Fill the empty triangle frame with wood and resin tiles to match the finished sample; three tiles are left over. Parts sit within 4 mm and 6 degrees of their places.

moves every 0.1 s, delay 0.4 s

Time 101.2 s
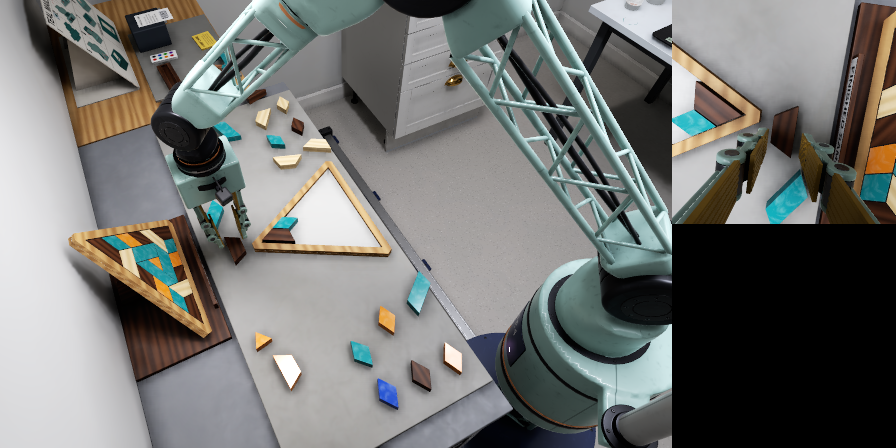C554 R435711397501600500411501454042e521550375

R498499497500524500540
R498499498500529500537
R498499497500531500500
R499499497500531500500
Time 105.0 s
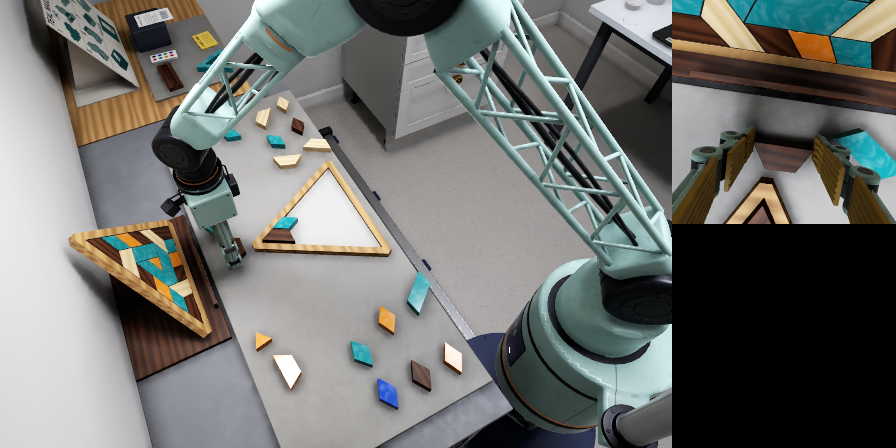C554 R432719393500600500453500588076e516554374

R494501495500500501500
R497502497
hold
R499500500500500500514
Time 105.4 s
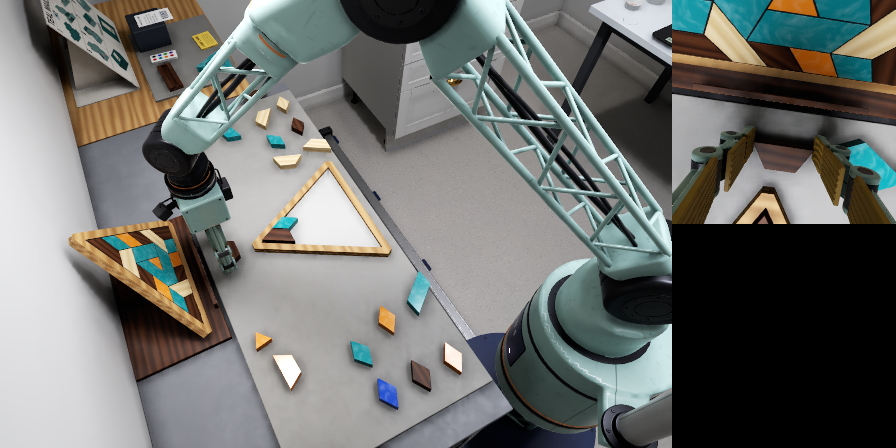C554 R429719390501600500453500588076e514555372

hold
hold
hold
hold
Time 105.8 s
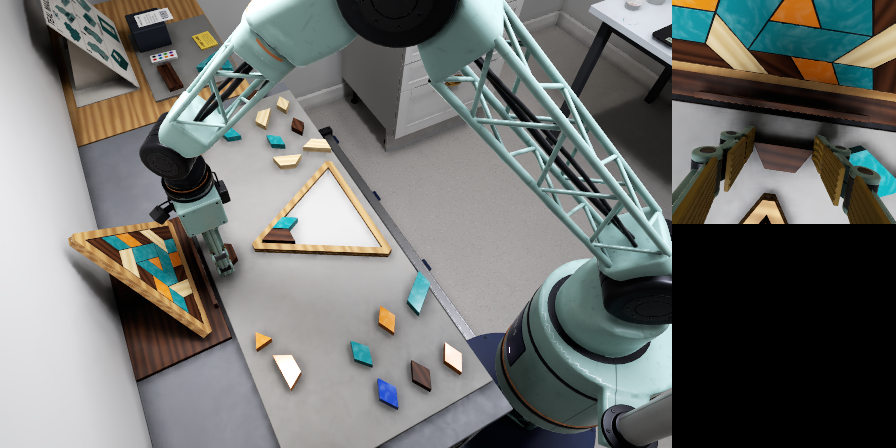C554 R428720389500600500453500588076e513556372

hold
hold
hold
R500497500
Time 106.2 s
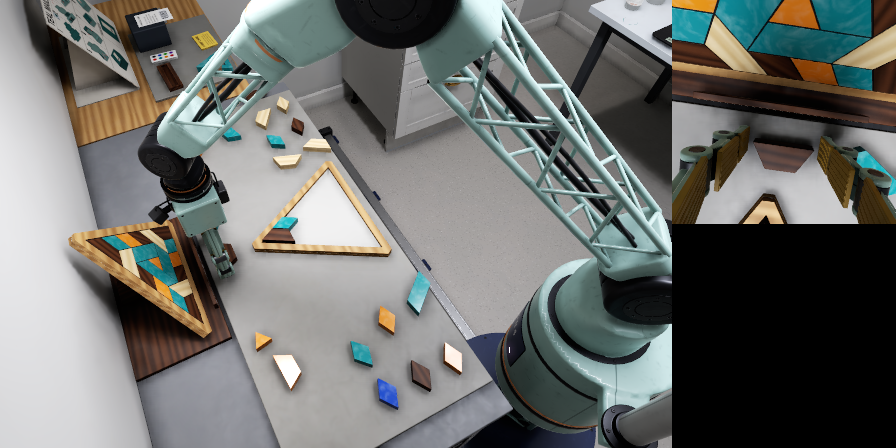C554 R428720389500600500453500588090e513556372

R500495500500499500460
R501493500500493500500
R500493500499485500500
R500493500499476500500
R500494500500471500500
R501494500500470500500
R502494501500470500500
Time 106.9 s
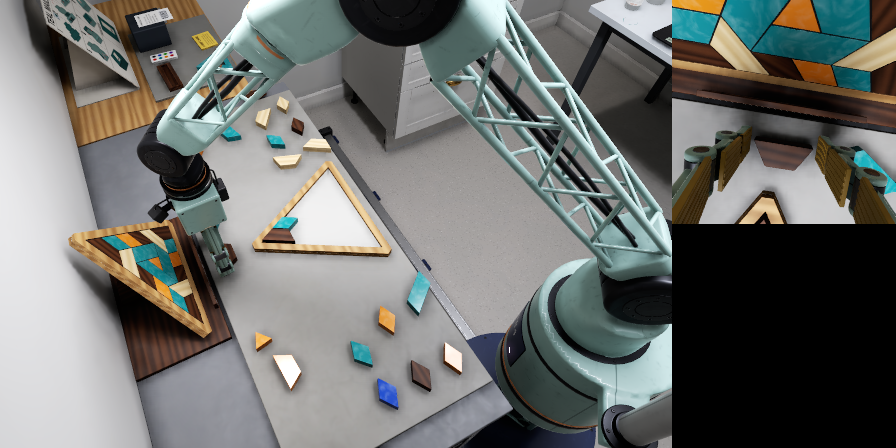C554 R428717389500600500447500585077e514555371

R503494502500469500500
R503494501500469500500
R503493501500470500500
R503494501500470500500
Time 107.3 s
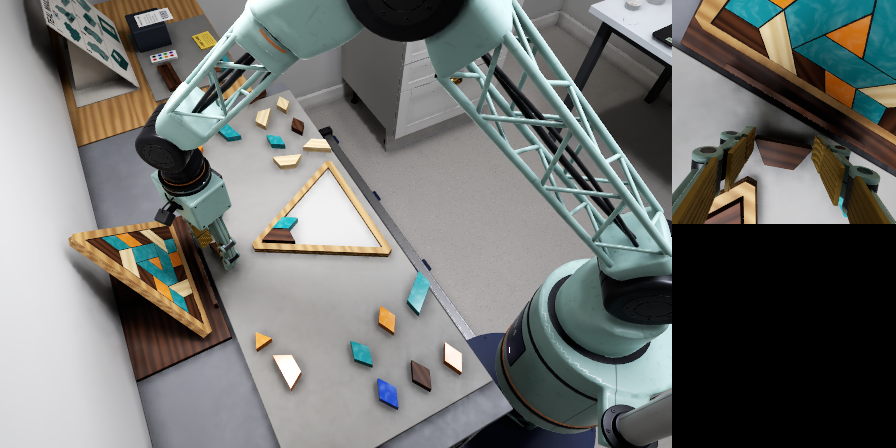C554 R428715389500600500416500555075e516553371

R503494502500470500500
R503495502500470499500
R504496502500472499500
R504498502500476500500
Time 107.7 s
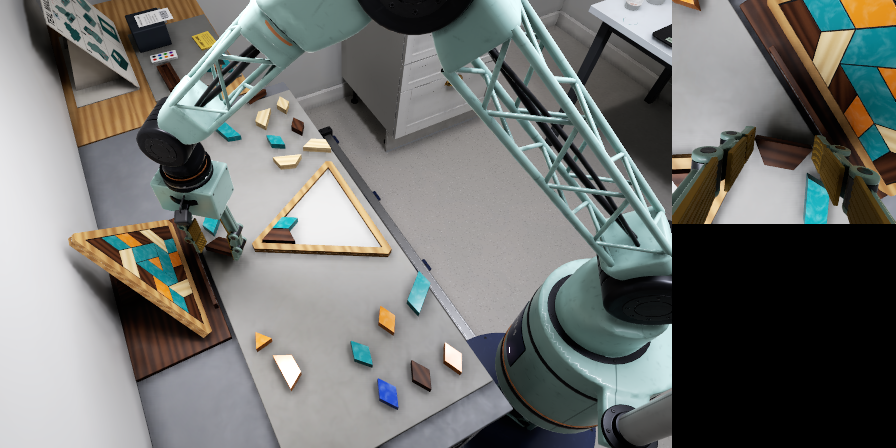C554 R429712390500600500401500517075e518552371

R503501502500483500500
R502504501500489500500
hold
R500501500500498500500
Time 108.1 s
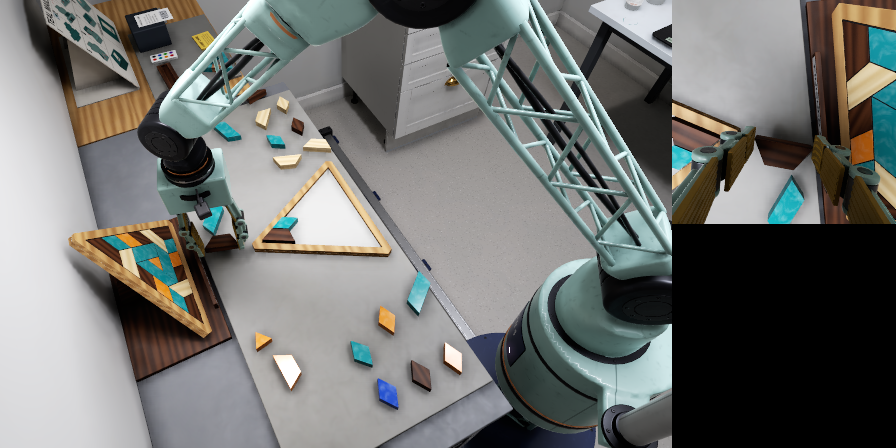C554 R431710391500600500405500468075e520550372

R500500499
hold
hold
hold
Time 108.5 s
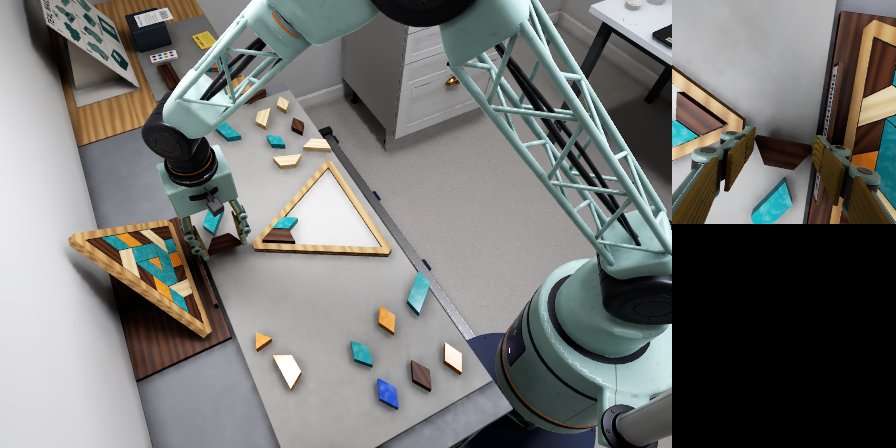C554 R431711391500600500411500455075e519550372

R501500498
R504501496
R507502492
R510503489
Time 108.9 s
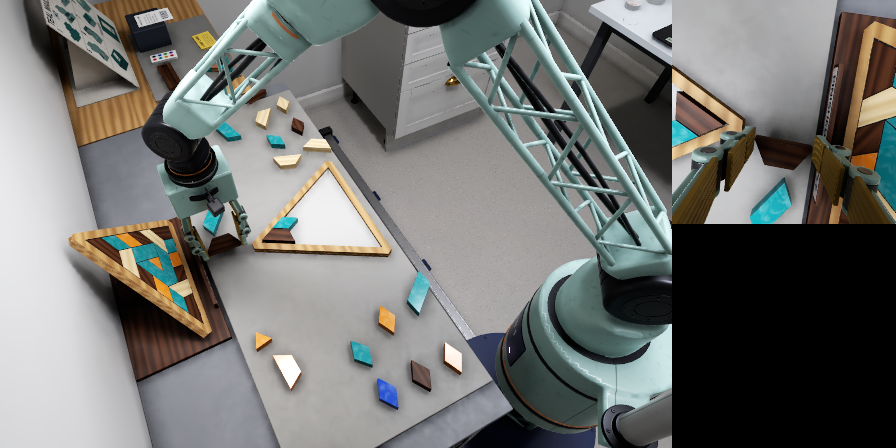C554 R431711391500600500411500455075e519550372

R512504486
R514506484
R513506483
R513507484
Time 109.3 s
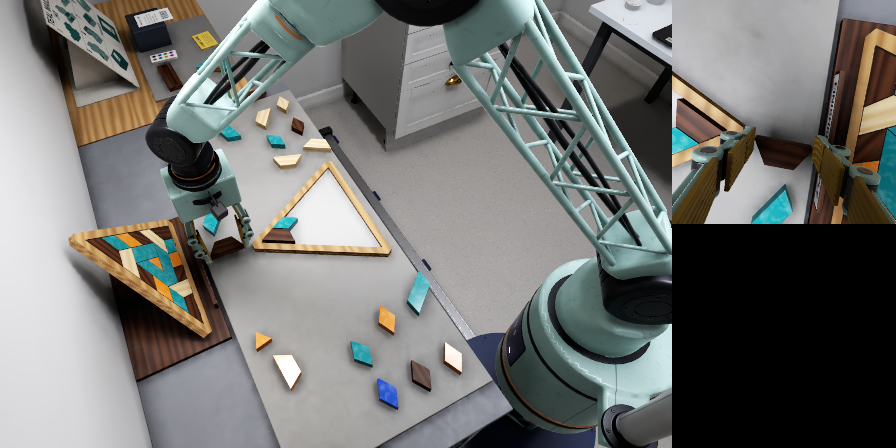C554 R433712388500600500411500455075e520549371

R511507488
R507506492
R504505496
R501505498
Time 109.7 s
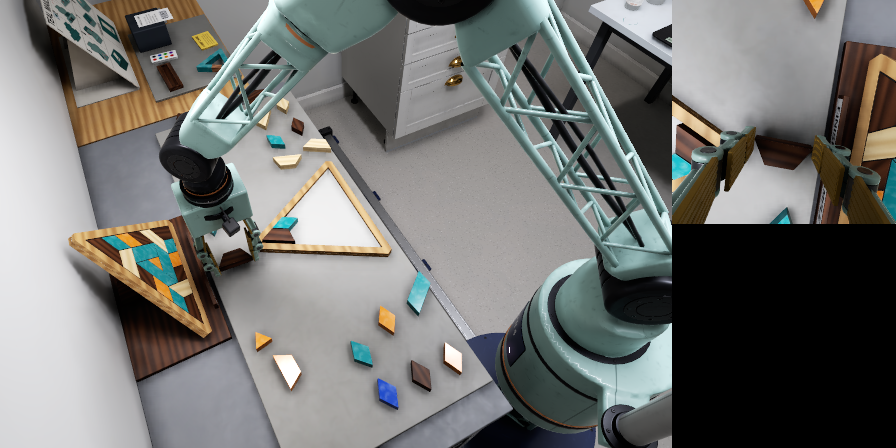C554 R439714382499600500411500455075e522547367

R500504500
hold
R500501500
R500501500500500500518
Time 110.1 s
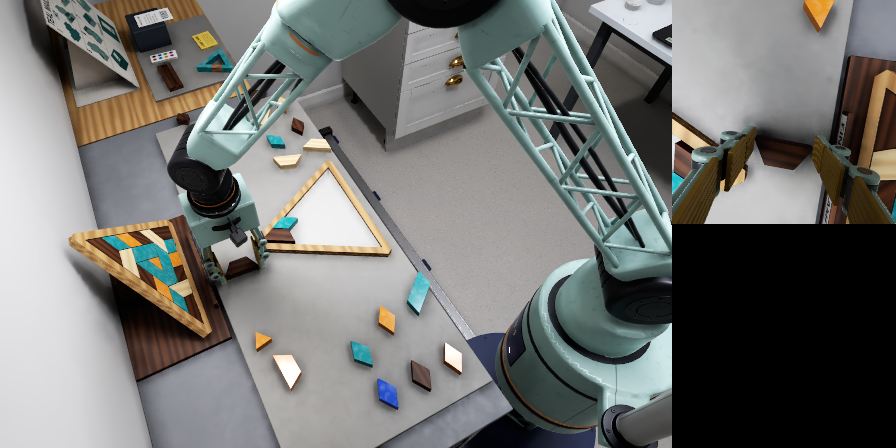C554 R442717379500600500411500455075e522546366

R500501500
hold
hold
hold
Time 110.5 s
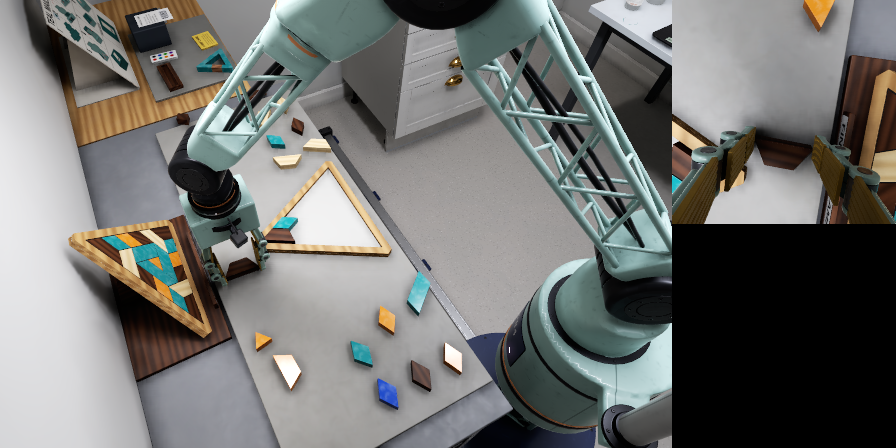C554 R442718379500600500411500455075e522547366

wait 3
R500498500
R500496500500501500500
R500494500500507500500
R500494500500514500500
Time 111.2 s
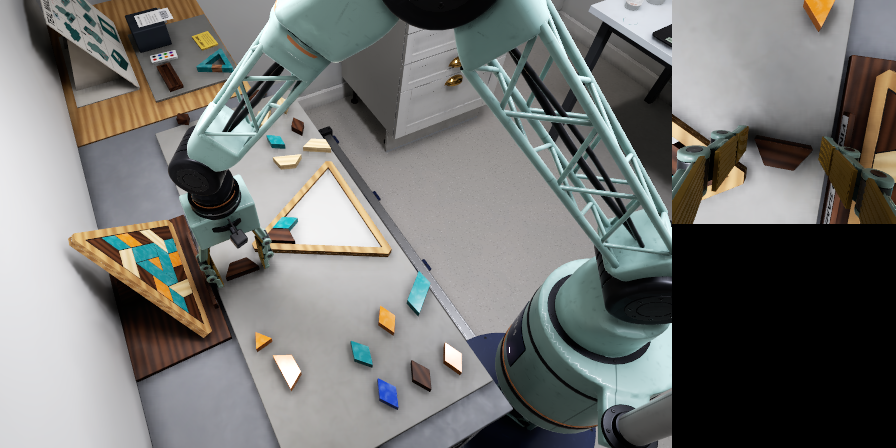C554 R442718379500600500411500455094e522547366

R500494500500521500500
R499495500500526500460
R499495500500528500460
R500495501500528500460
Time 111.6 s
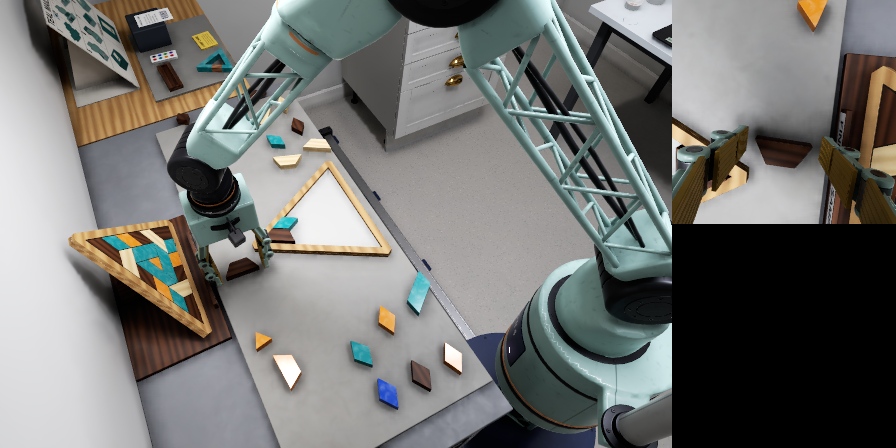C554 R442716379500600500407500464094e523546366

R500495502500528500466
R499495502500528500500
R499496502500528500500
R499496503500528499500
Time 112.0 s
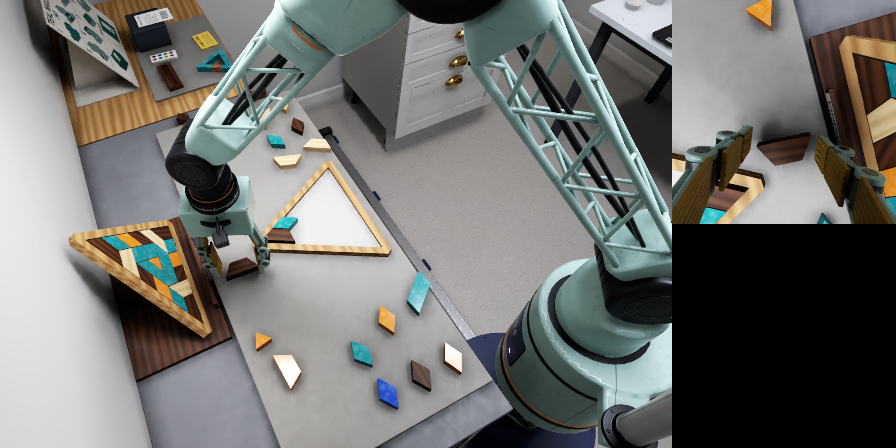C554 R442714379500600500400500504069e524545366

R499496503500528499500
R498496503500527500500
R499496503500527500500
R498497504500527500500
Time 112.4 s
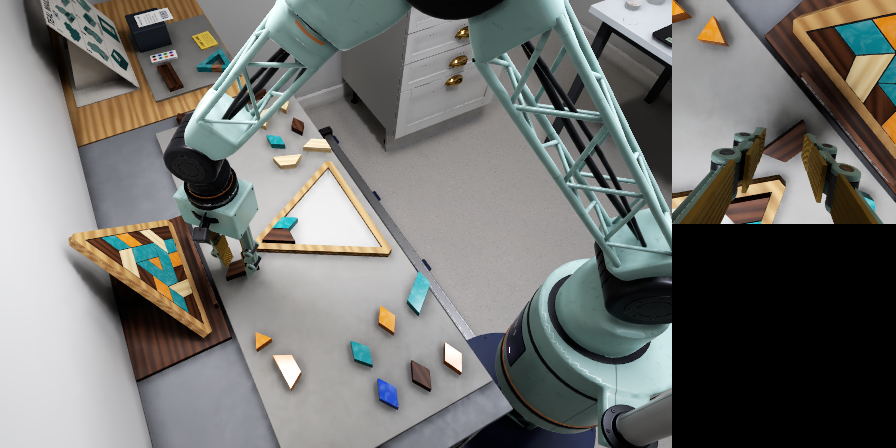C554 R442712380500600500411500546049e525544366

R498499504500525500500
R498500504500522500500
R499503502500516500500
R500504501500510500500
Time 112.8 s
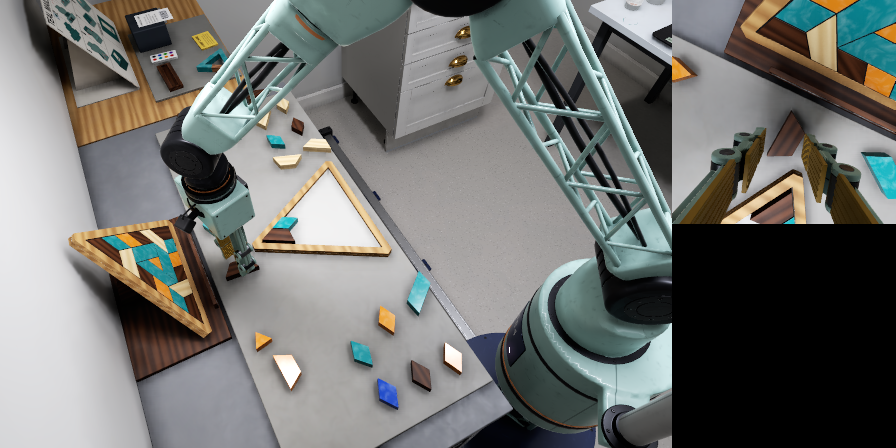C554 R441710381500600500437500578049e525544367

hold
R500501500
R500500499500500500500
hold
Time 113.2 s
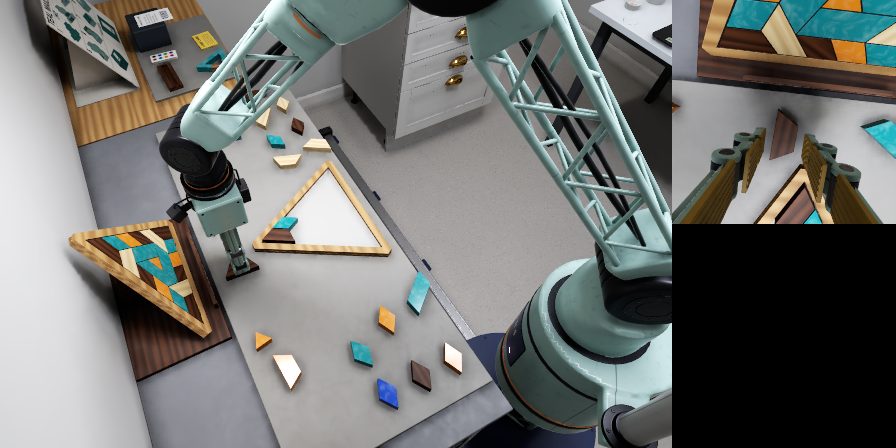C554 R440711382500600500459500591049e525545367

hold
R500507501
R499515501
R499517500
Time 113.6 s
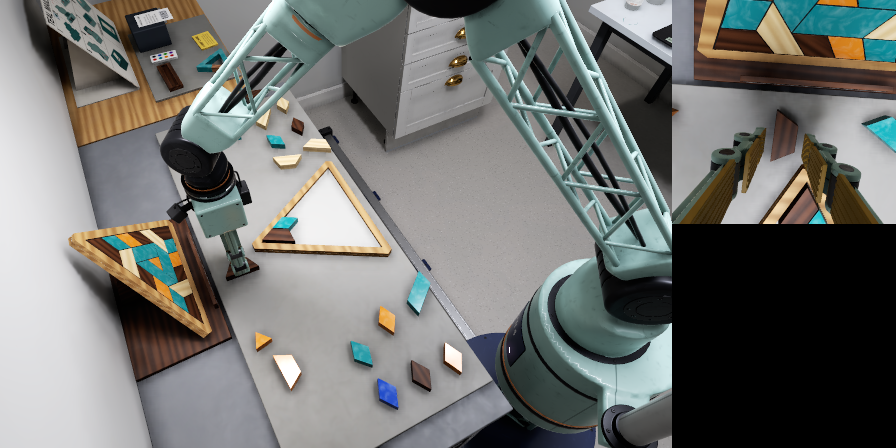C554 R440711382500600500460500592049e524545367

R500513500
R500508500
R500506500
hold
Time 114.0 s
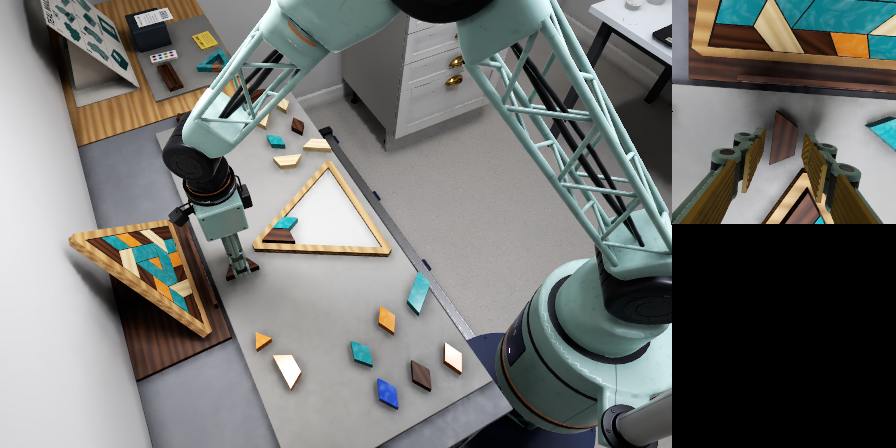C554 R440716382500600499460501592049e522547368

R500500500
hold
R500500500501500500473
hold
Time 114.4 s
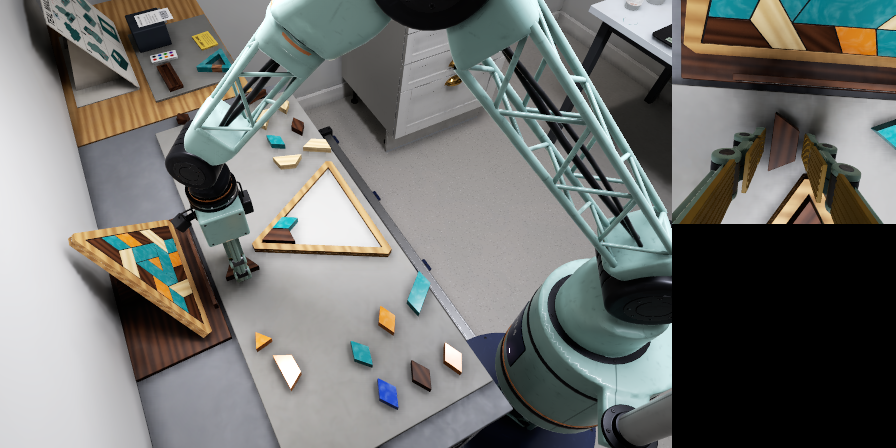C554 R440719382500600500460500592049e520549368

R500500500500500500500
hold
hold
hold
hold
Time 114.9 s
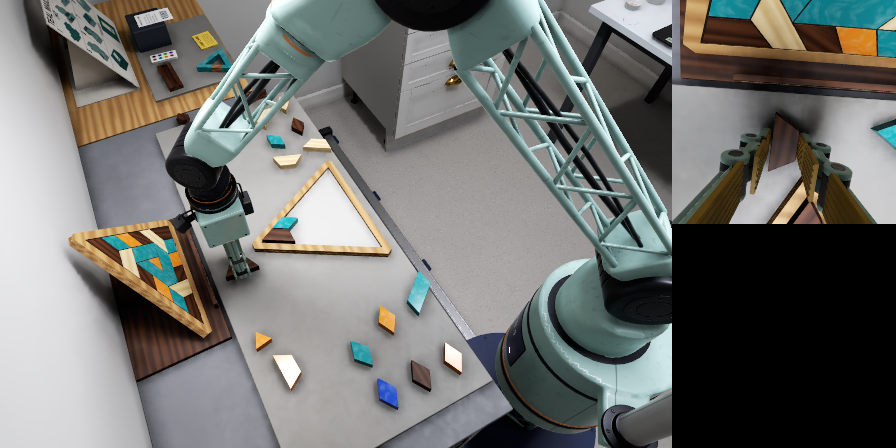C554 R440719382500600500460500592033e520549368

hold
R500494500
R501487501500501500500
R505480507500508500500
R511479515500516500500
R516482521499524500500
R519487525499529500500
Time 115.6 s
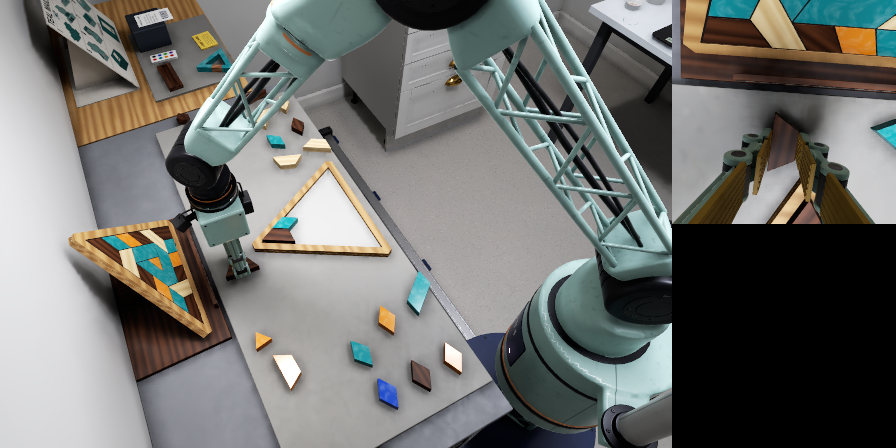C554 R440718382500600500460500592032e521548368

R520492528500531499500
R521494528501531498500
R521496528501532498500
R520496528501532499500
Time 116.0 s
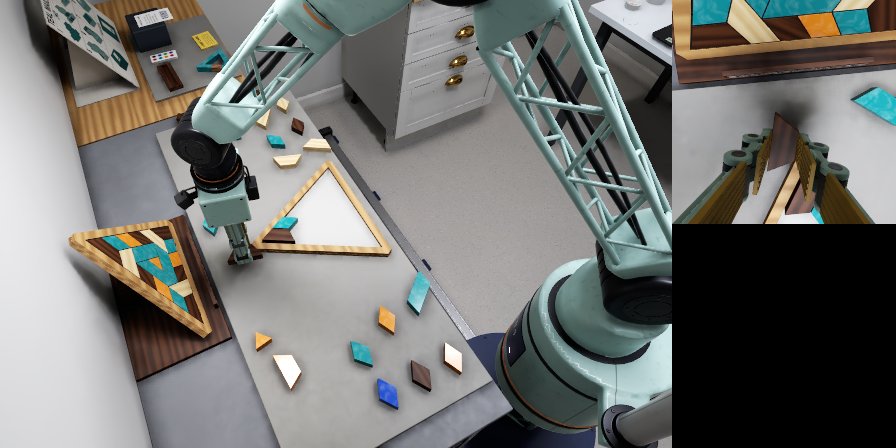C554 R444709388499600500481500598032e528543370

R520496528500531499500
R521497527500531499500
R521498528501531499500
R521498528501531499500
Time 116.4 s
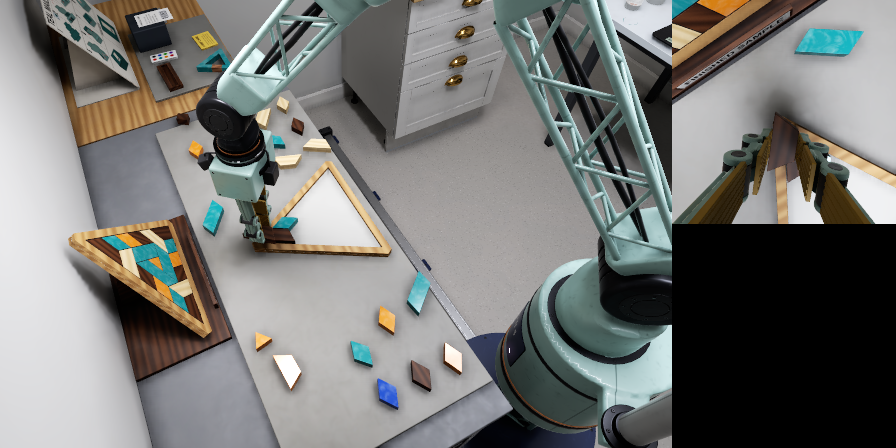C554 R454706401499600499535501594032e536538378

R520499528501531499500
R520500528501531499500
R520500528501531499500
R521500528501531499500
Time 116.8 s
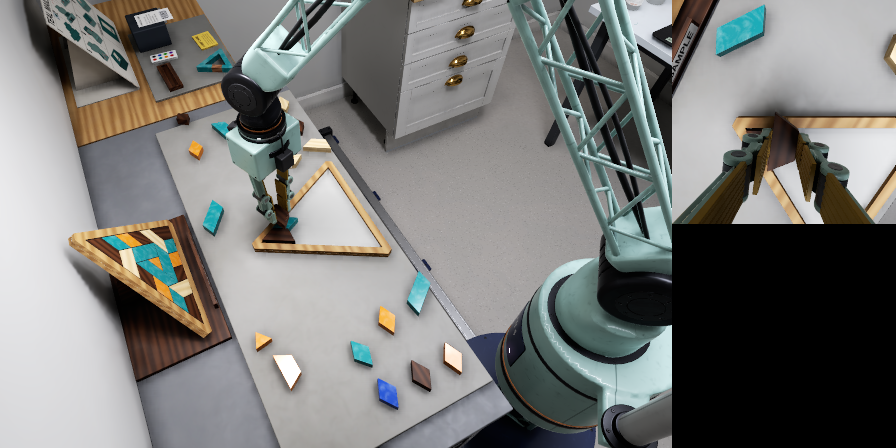C554 R462705412499600499570501572032e540537383

R521501528501532499500
R521502527501532499500
R521503527500531499500
R521504527500530499500
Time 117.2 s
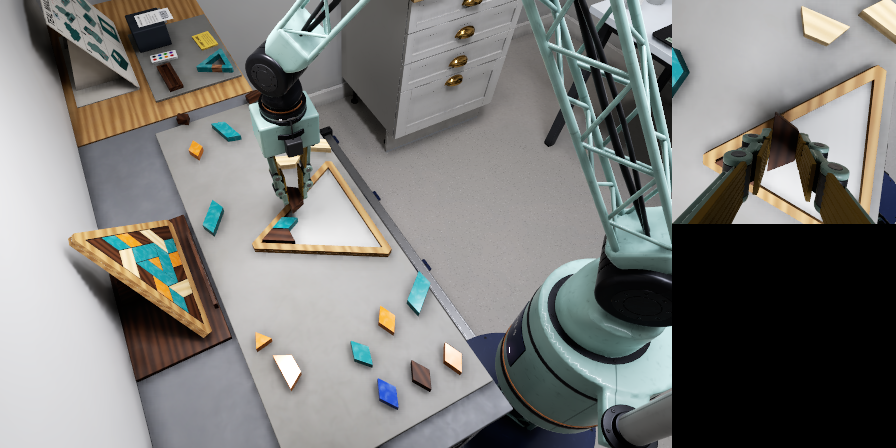C554 R472705426499600499596501526032e546535390

R519507527501528499500
R517509524501524499500
R511510515501518499500
R505509506501511499500
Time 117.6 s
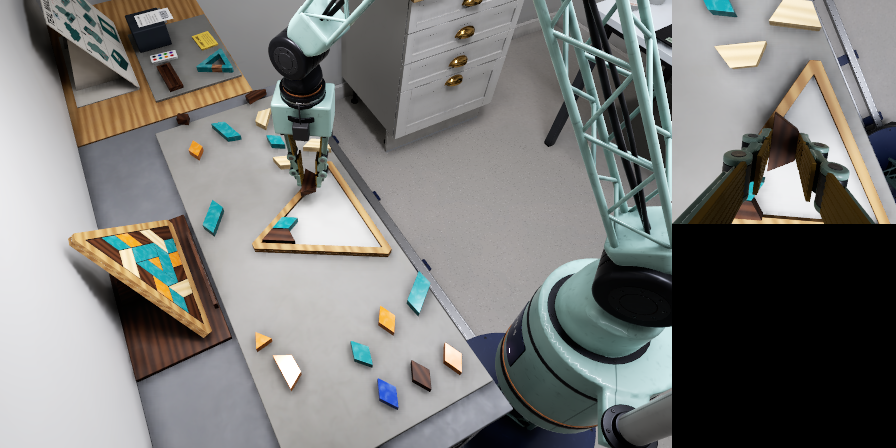C554 R480706436499600499599501484032e549535395

R500505501502505499500
R500502500
hold
hold
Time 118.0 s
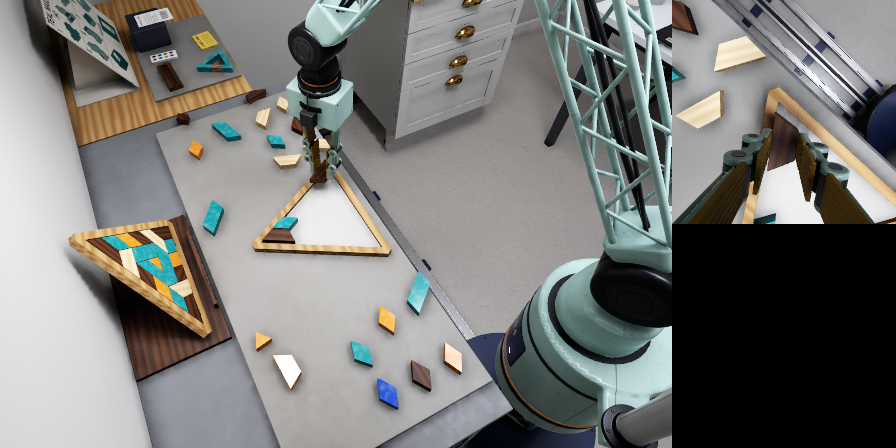C554 R487710446499600498586500448032e551537403

hold
R501501501
R501502501
R501504501
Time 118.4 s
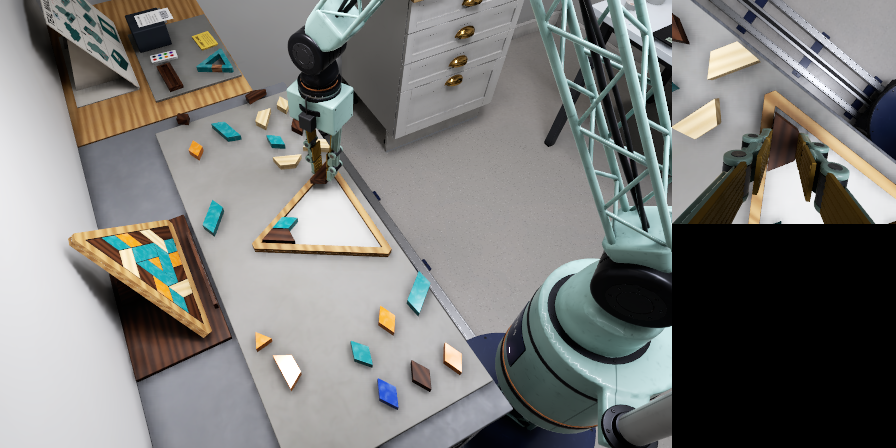C554 R487711446500600500584500446032e550537402

R500505500
R500506500
R500506500
R500506500
R500505500
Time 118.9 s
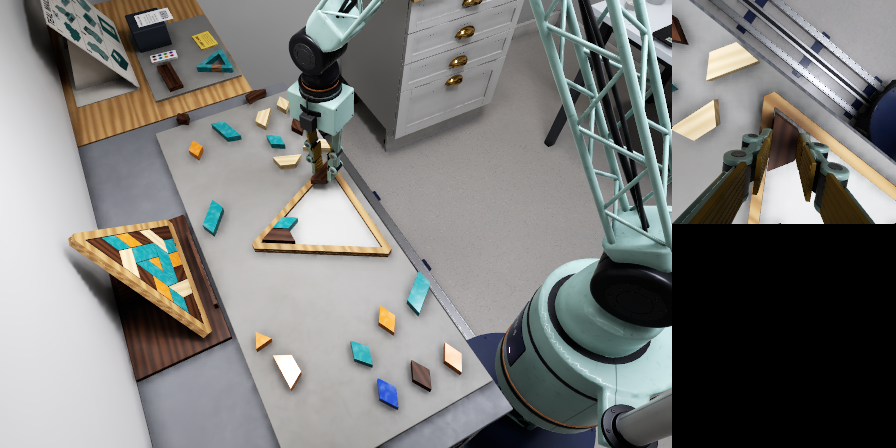C554 R487712447500600500584500446032e549538403

R500505500
R500505500
R500504501
hold
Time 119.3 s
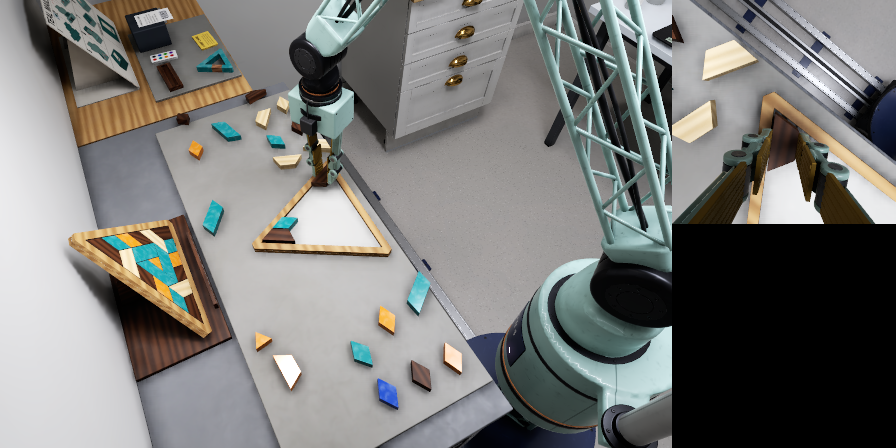C554 R487715447500600500584500446032e548539404

R500500501
R500500501500500500510
R500500500500500500507
hold
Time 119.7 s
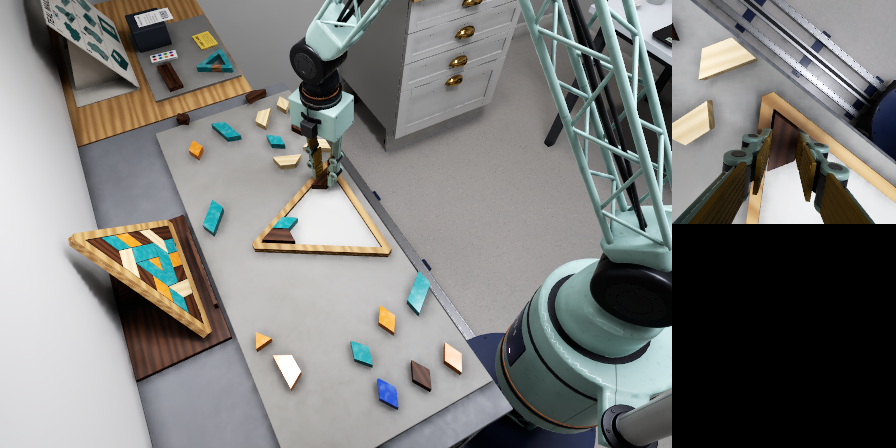C554 R487717447500600500584500446032e547540405

hold
hold
hold
R500494500
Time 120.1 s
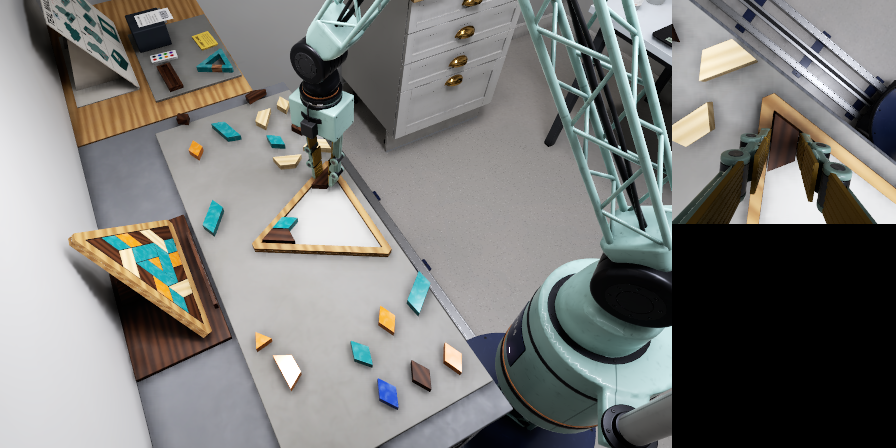C554 R487717447500600500584500446039e547540405

R499487502500502500511
R493479507500508500500
R486478514500515500500
R479482520500518500500
R475488524500519500500
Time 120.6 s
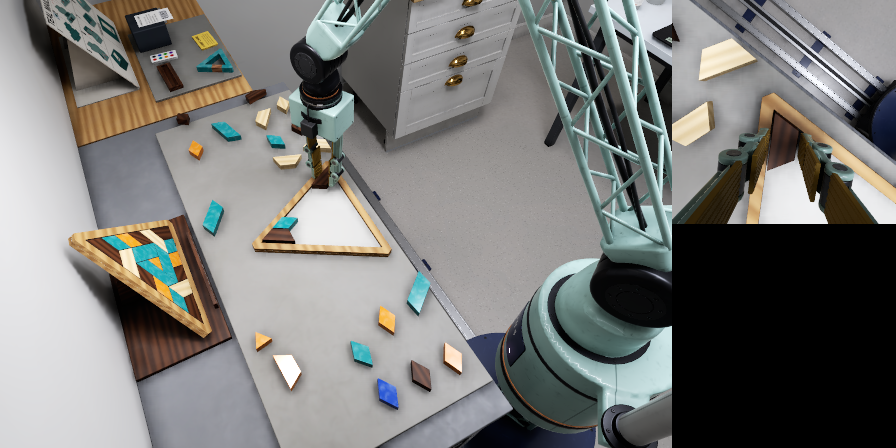C554 R487715447500600500584500446039e549538404

R473493526500519500500
R472495527500519500500
R472497527500519501500
R472499527501519501500
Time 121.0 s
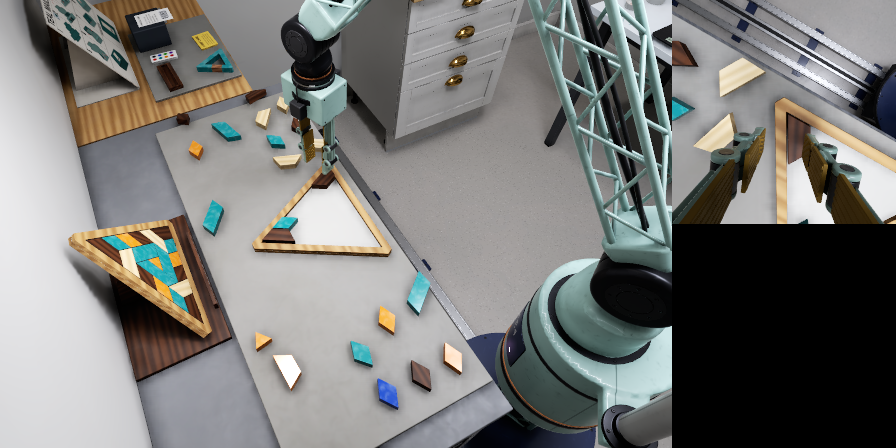C554 R482707452500600500573500432050e549538404

R472501527501519501500
R472502527501519501500
R473505528501519501500
R473507527501518501500
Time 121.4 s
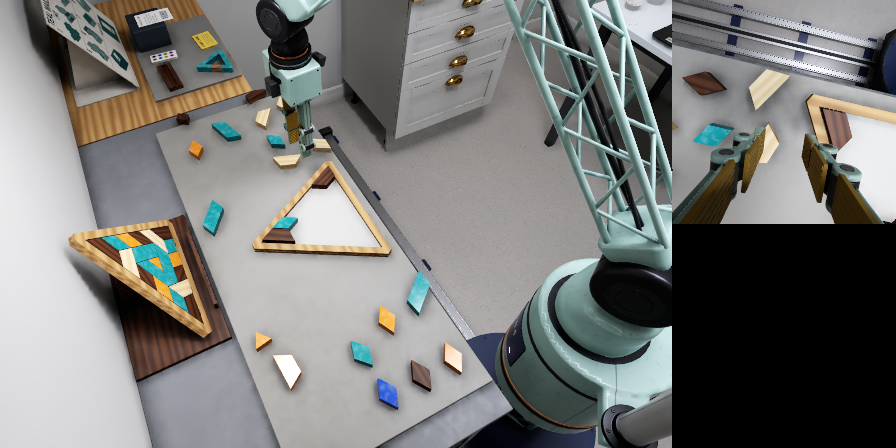C554 R468704465501600499547499412050e541547412

R475511524502518501500
R479514520502518501500
R488514512502515501500
R495512505501511502500
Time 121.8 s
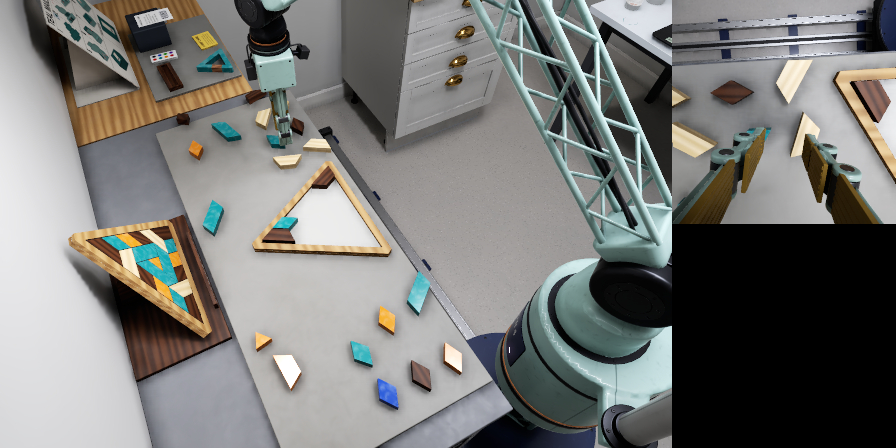C554 R457705476501600499520498402050e533557419

hold
R500501500501501501500
hold
hold
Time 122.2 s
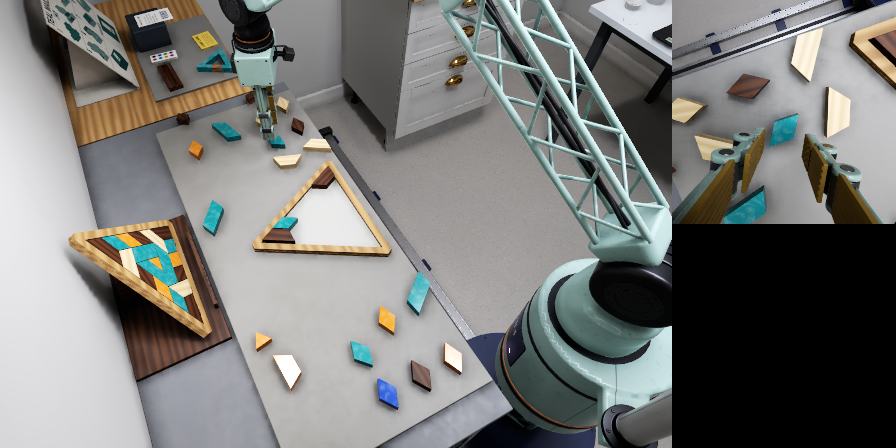C554 R449710483502600499498499400050e529564423

R502508499
R503515499
R502518500
R501513500
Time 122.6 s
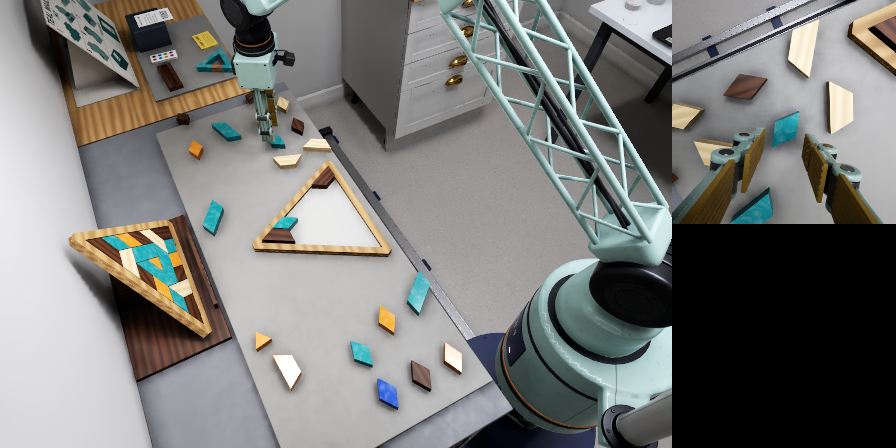C554 R449711484500600500494500400050e529564423

R500509500
R500505500
hold
hold
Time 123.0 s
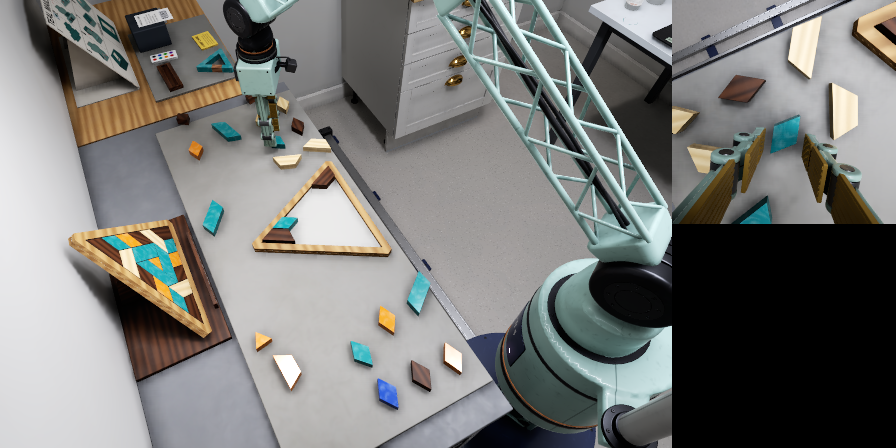C554 R450717483500600500494500400050e527566425

R500500500500499500472
hold
hold
hold
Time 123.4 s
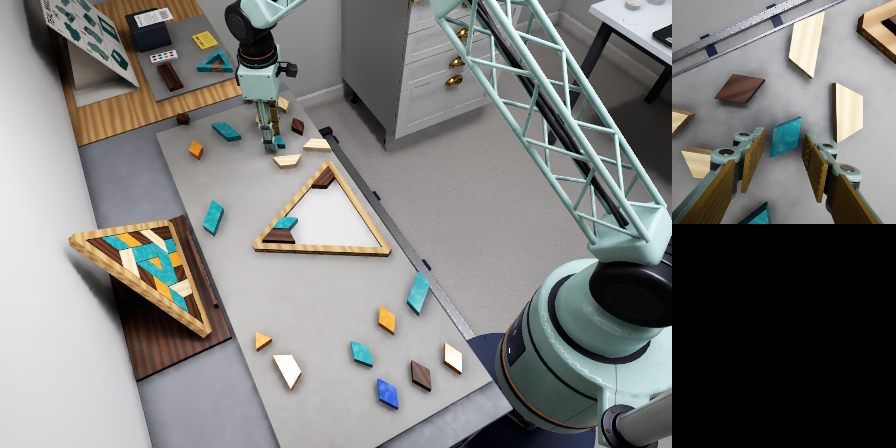C554 R450719483500600500494500400050e527566425

hold
hold
hold
hold
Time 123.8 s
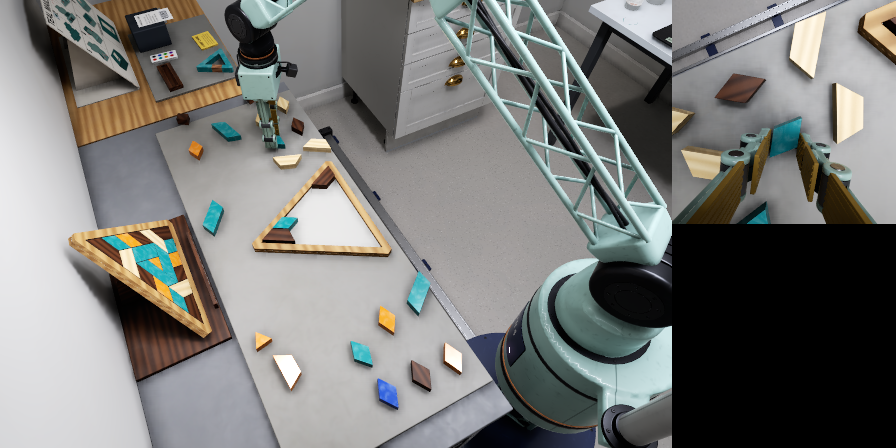C554 R450719483500600500495500400032e527567425

R500494500
R501487499500499500500
R507479493500492500500
R512478487500484500500
R518480481500476500500
R521486478500471499500
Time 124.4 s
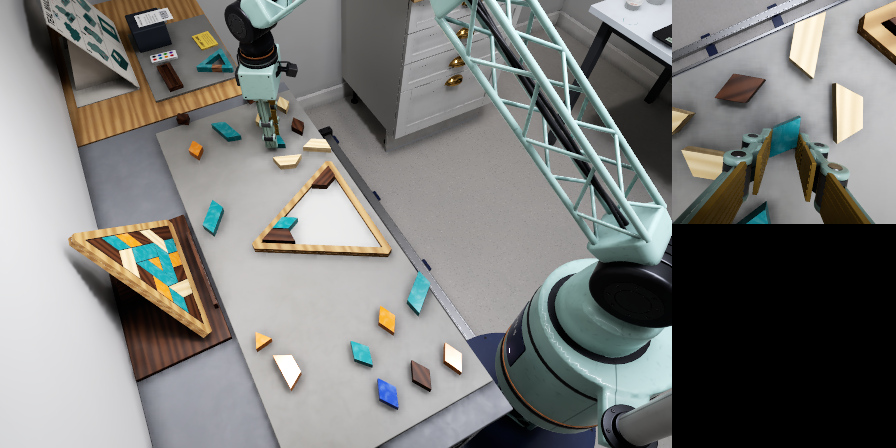C554 R450717483500600500495500400032e528565424

R523491476499468499500
R524493475499468498500
R524495476499468498500
R524496475499468498500
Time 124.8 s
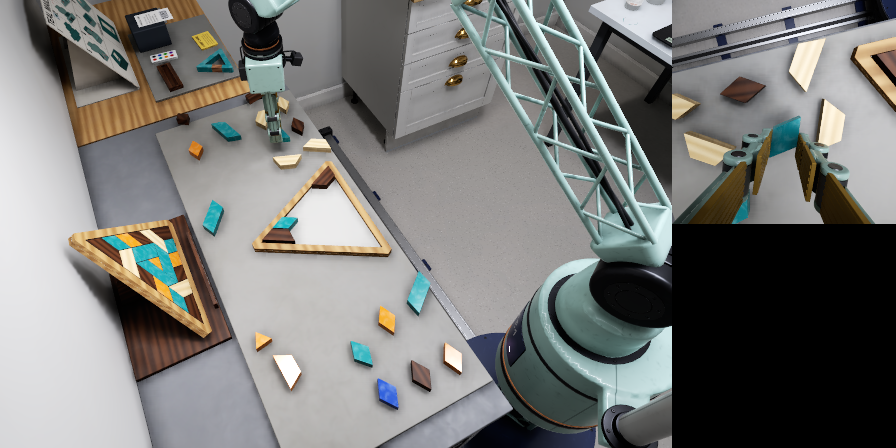C554 R456709477499600501523501403032e535555417

R524497475499468499500
R524497475499469499500
R524498475499468498500
R523499475499468498500
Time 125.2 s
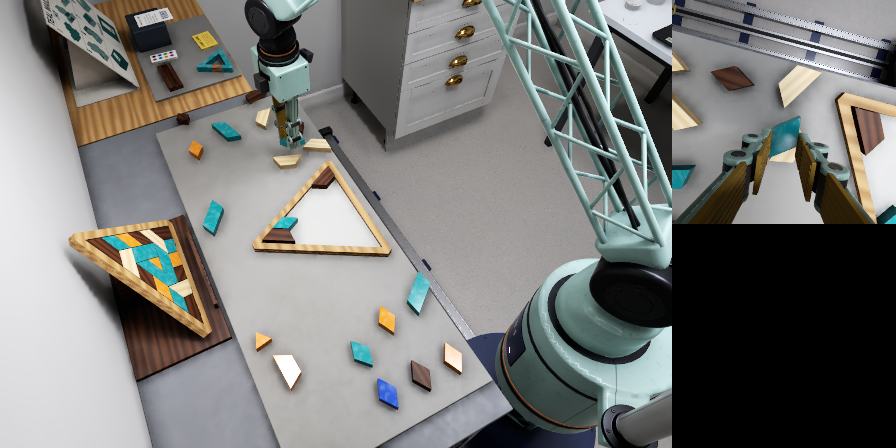C554 R465706468499600501561502421032e540548412

R524501475499468498500
R524501475499468499500
R524503475499468499500
R524504476499469498500
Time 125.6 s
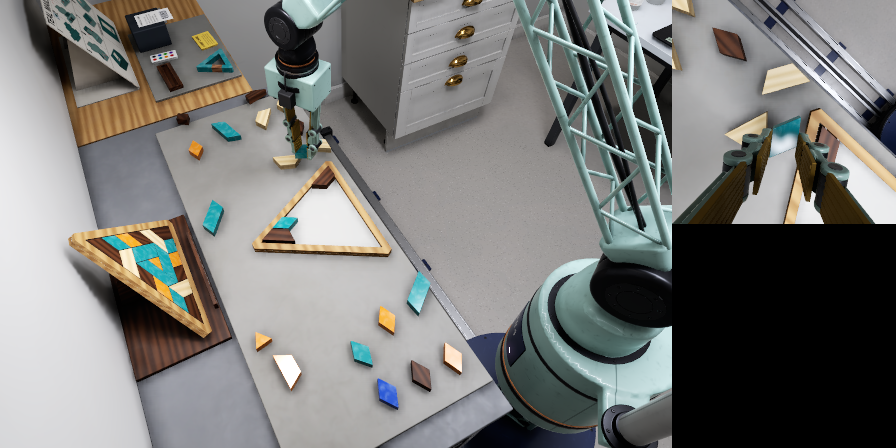C554 R477705456499600501593501464032e548539404

R522507477499472498500
R519509479499476498500
R512510486499482499500
R505509494499488499500
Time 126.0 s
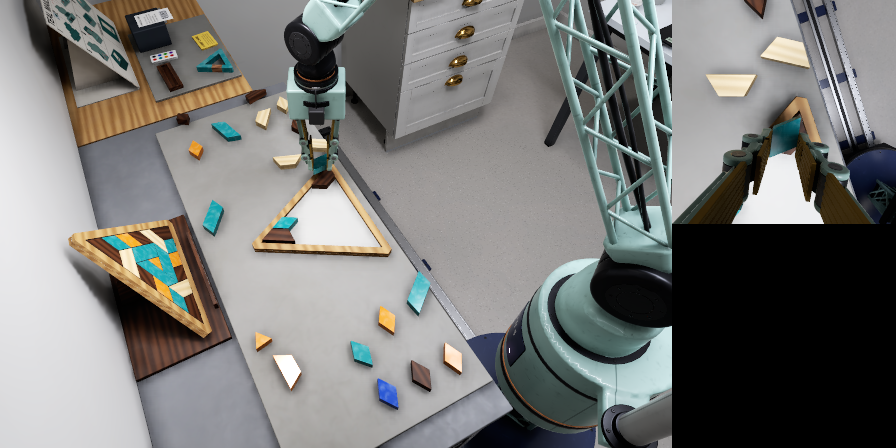C554 R487706445499600502599501512032e554533398

R502506499
hold
R500500501500500500500
hold
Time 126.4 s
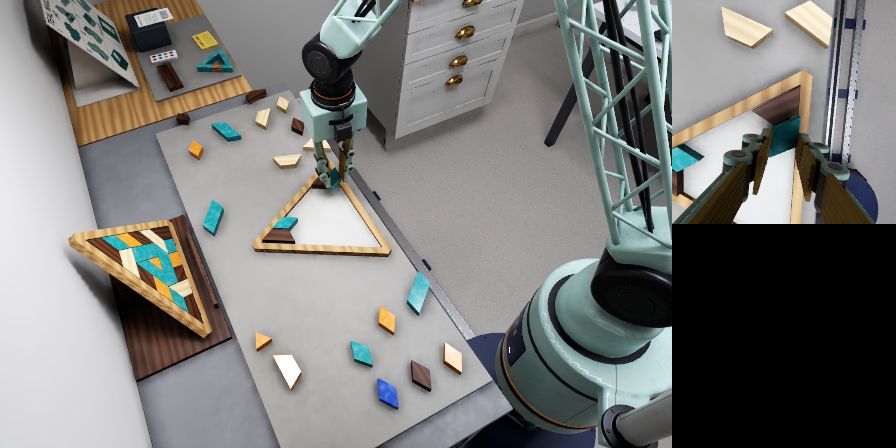C554 R494709438499600502591500542032e555532396

R500500500
R500502499
R500504499
R500505499500500501500
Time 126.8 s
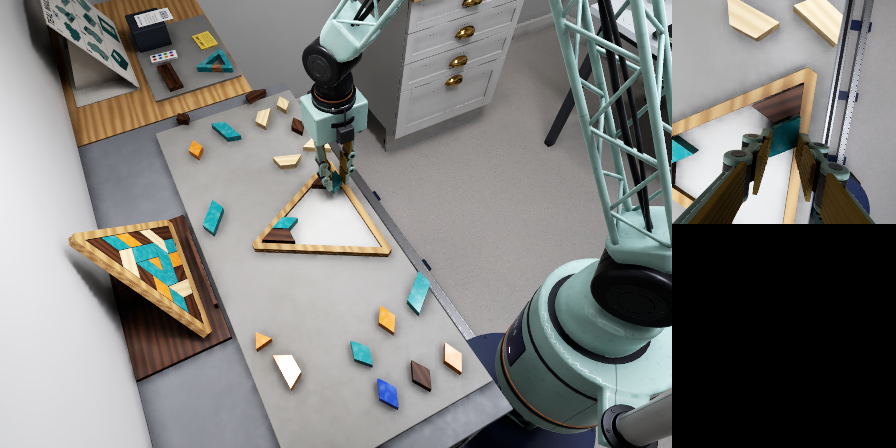C554 R494711438501600501589499546032e554533397

R500505500
R500505500
R499505500
R500504500
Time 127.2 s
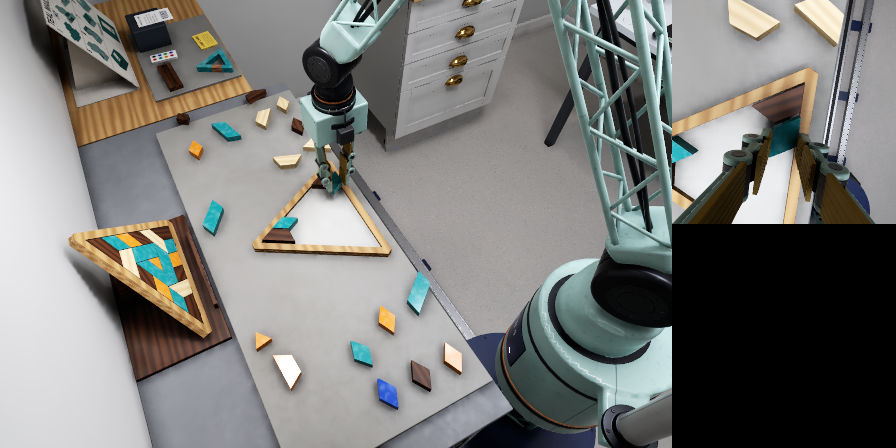C554 R494712438500600501589499546032e553533398

R500504500
R500505500
R500505500
R500504501
